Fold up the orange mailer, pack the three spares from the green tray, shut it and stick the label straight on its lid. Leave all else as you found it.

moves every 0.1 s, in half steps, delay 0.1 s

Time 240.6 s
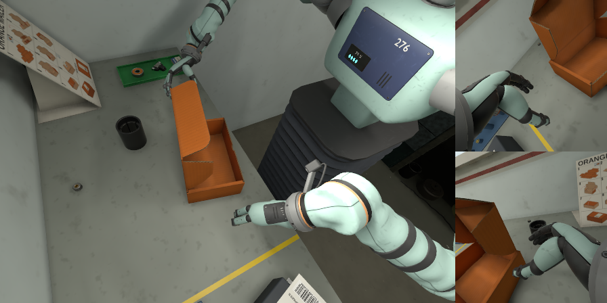C556 R481620378529553421405504468062t513502605i517576606m503576605e528570477 L529618284498598517599499515061t513498605i518424605m504424605e619595252

hold
hold
hold
R504500502504496500500
R502504510511490501500e501510498
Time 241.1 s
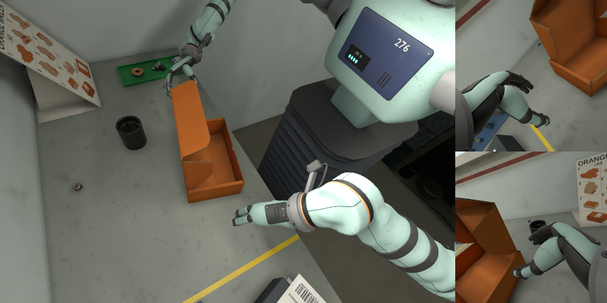C556 R481620378530554421406505468062t513502605i517576606m503576605e528570477 L529618284498599517599499515061t513498605i518424605m504424605e619594252

R499510522522488501500e507516503
R488520541535490501500e509520504
R468530569547498502500e510524502
R446534601560514504500e514524504
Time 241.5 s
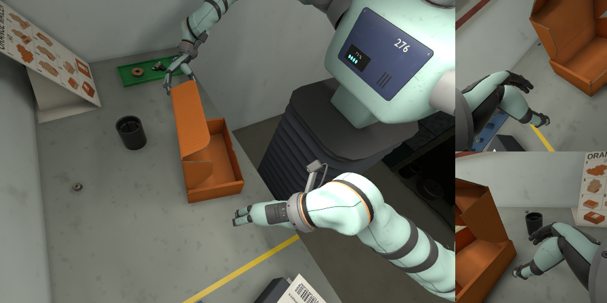C556 R480624383535566433408510462062t512502605i517576606m503576605e530573477 L529618284498598517599499515061t513498605i518424605m504424605e619595252

R428530634570532506500e516520508
R419516665570548511500e516522508
R421498679567560513500e518522508
R436482675560564517500e515520505
